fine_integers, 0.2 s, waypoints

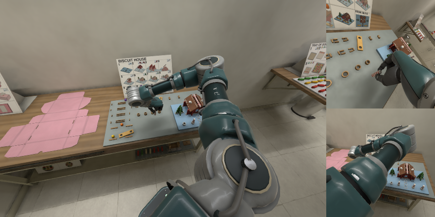R 469 -321 108, 1 -2 -100, -5 -100 2, 0, tips 15 36 125, 16 59 125, 7 44 66, -10 41 59, -21 41 53. Base. Head -43 49. Camera 111 -58 632, 48 -45 -75, -68 -73 0
46858,-32109,10840,31168,-703,112,24,1483,3594,12451,1581,5851,12545,654,4385,6552,-983,4140,5852,-2129,4086,5272,0,0,0,-7496,8493

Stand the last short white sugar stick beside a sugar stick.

41694,-35220,10758,31159,-725,14,8,1588,4316,12257,1682,5176,12346,642,4375,6615,-986,4182,5806,-2085,4051,5331,-1,7,2,-7482,8494
